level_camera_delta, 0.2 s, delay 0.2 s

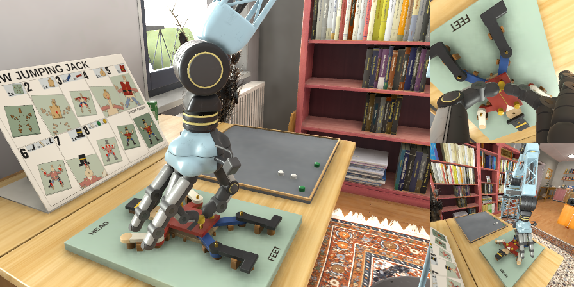R -33 354 553, -3 100 -2, -84 -3 -54, 8, tips 0 -18 158, 30 114 165, 0 13 161, -30 114 165. Base. Camera 421, 0 35 94, 100 1 0

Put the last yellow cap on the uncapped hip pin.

R500510500500500500492t500503499i500500500m500497499r500501499 B500500500
